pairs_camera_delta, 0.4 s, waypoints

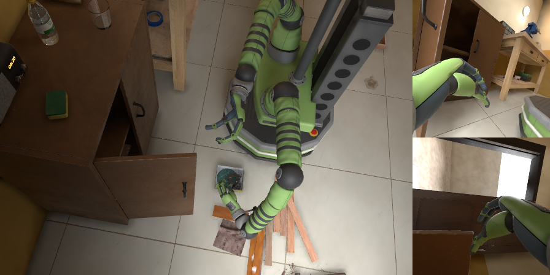R 29 -16 1265, -77 63 0, 49 61 -62, 62, tips 15 2 145, 23 80 143, 6 79 143. L 104 224 1751, -5 -60 80, 79 46 40, 22, tips 15 -22 147, 23 -60 144, 6 -60 144. Camera 2010, 5 -44 -90

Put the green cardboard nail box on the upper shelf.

R: position x=-28 y=+72 z=-8 rotation rx=+5.5 ry=-15.0 rz=+3.6 thumb thumb_x=+0 thumb_y=+0 thumb_z=-1 index index_x=+0 index_y=+0 index_z=+0 middle middle_x=+0 middle_y=+0 middle_z=+0 | L: position x=+38 y=+17 z=+120 rotation rx=-9.4 ry=-9.3 rz=+30.2 grip=+1 thumb thumb_x=+0 thumb_y=+0 thumb_z=+0 index index_x=+0 index_y=+0 index_z=+0 middle middle_x=+0 middle_y=+0 middle_z=+0
